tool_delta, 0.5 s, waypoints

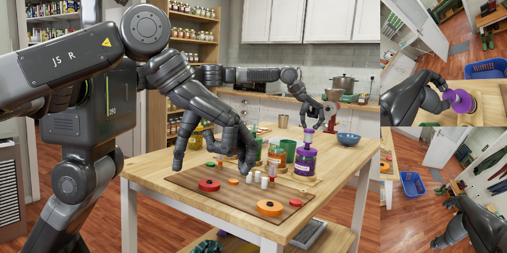R 38 165 472, 0 100 0, 100 0 1, 91, tips 15 -6 124, 24 100 125, 6 100 125, -10 41 66, -21 39 60. L 489 249 1217, -1 100 0, -99 -1 13, 25, tips 15 -26 125, 24 -67 125, 6 -66 126, -10 -40 66, -22 -39 60. Base. Camera 480, 1 21 98, 100 -3 0

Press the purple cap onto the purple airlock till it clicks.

R500500500500500500501t500500500i500500500m500500500r500500500l500500500 L500500500500500500476t501482496i499512498m500511497r500500497l501500498 B500500500
